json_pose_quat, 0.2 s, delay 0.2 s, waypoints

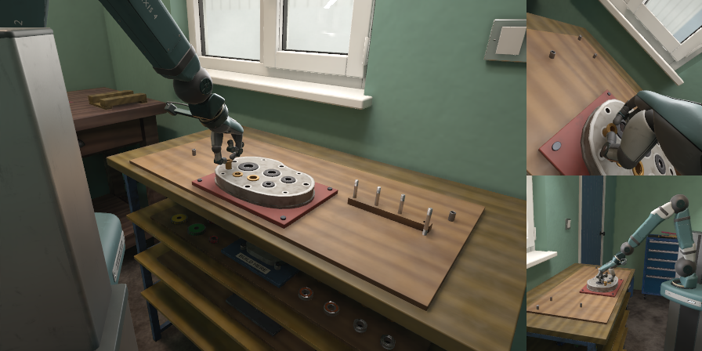R 356 -328 67, 0 0 -100, 64 -77 0, 8, tips 17 31 107, 18 62 108, 6 45 63. Base. Camera -421 -224 385, 88 -22 -41, -24 -97 1
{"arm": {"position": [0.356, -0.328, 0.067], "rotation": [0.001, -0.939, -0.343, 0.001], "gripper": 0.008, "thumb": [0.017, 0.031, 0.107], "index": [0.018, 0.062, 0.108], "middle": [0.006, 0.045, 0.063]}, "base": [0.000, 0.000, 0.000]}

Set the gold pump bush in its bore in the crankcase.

{"arm": {"position": [0.356, -0.329, 0.058], "rotation": [0.001, -0.939, -0.343, 0.003], "gripper": 0.000, "thumb": [0.017, 0.037, 0.104], "index": [0.019, 0.057, 0.106], "middle": [0.006, 0.044, 0.063]}, "base": [0.000, 0.000, -0.001]}
